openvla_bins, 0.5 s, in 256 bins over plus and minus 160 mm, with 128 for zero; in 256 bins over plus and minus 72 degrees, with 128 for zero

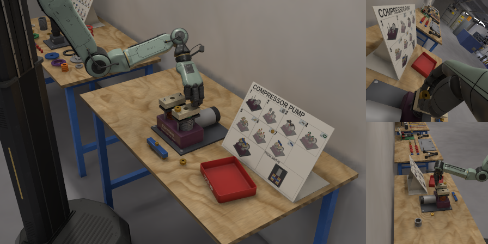R 45 -87 1836, 0 84 54, 34 50 -79, 19, tips 20 37 148, 30 76 149, 8 75 148, -13 49 76. Base. Camera 1103, -1 -84 -54

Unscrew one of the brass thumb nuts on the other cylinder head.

128 129 128 127 67 89 8 127 130 127 128 126 128 128 126 127 128 129 125 128 128 128
